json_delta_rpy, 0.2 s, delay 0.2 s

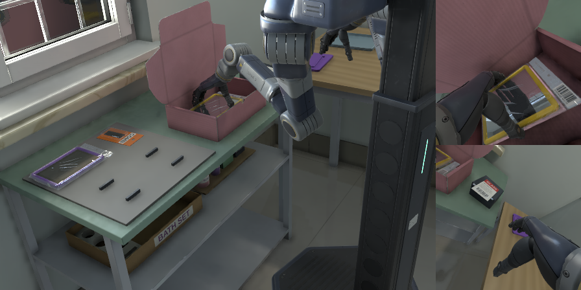R 342 -361 141, 0 0 -100, 100 0 0, 96, tips 15 -12 123, 21 106 124, 4 106 125, -13 107 122, -28 104 102. L 524 67 43, 0 0 -100, -98 -21 0, 96, tips 15 22 118, 21 -113 120, 4 -113 121, -13 -112 119, -28 -104 102. Base. Camera -588 1017 747, 66 -56 -51, -68 -73 -7

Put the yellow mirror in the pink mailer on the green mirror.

{"left": {"position": {"x": 0.2, "y": -0.1, "z": -4.9}, "rotation": {"roll": 0.1, "pitch": 0.1, "yaw": -0.1}, "thumb": {"thumb_x": 4.0, "thumb_y": 9.4, "thumb_z": -1.5}, "index": {"index_x": 0.3, "index_y": -12.4, "index_z": -3.0}, "middle": {"middle_x": -0.1, "middle_y": -5.2, "middle_z": -0.4}, "ring": {"ring_x": -0.2, "ring_y": -7.2, "ring_z": -1.3}}}
